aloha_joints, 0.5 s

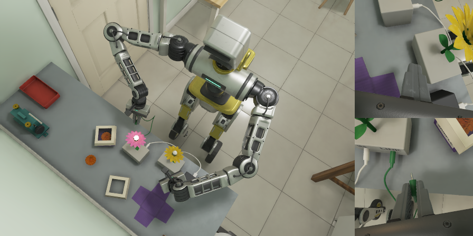R joints 93 74 -122 134 -130 58 59, 352 -257 101, 34 7 -94, 24 -97 2, 10. L joints 67 19 -70 61 -80 85 -84, 494 32 124, -29 -49 -82, -86 51 0, 0. Torso joints 460. Base. Camera 713 135 1338, -37 -17 -91, -55 83 7
[1.170, 0.324, -1.228, 1.059, -1.398, 1.481, -1.463, 0.00, 1.617, 1.286, -2.128, 2.345, -2.267, 1.010, 1.030, 0.09, 0.460, 0.000, 0.000, 0.000]

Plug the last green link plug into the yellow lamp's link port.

[1.170, 0.324, -1.228, 1.060, -1.398, 1.481, -1.463, 0.00, 1.438, 0.870, -2.059, 2.425, -2.489, 1.186, 1.459, 0.00, 0.459, 0.000, 0.000, 0.000]
